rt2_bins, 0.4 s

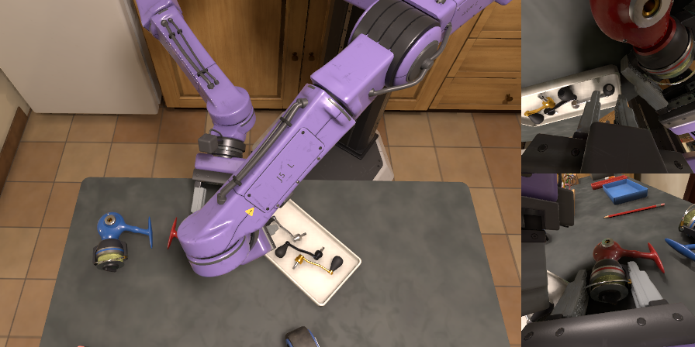R 600 64 23, 81 43 -39, 47 -88 0, 56. L 546 136 39, -56 -3 -82, -41 -86 31, 24. Camera 778 302 713, -39 -30 -87, -60 80 0

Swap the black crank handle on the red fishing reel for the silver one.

0 128 128 128 128 128 128 129 123 128 121 128 128 128 190
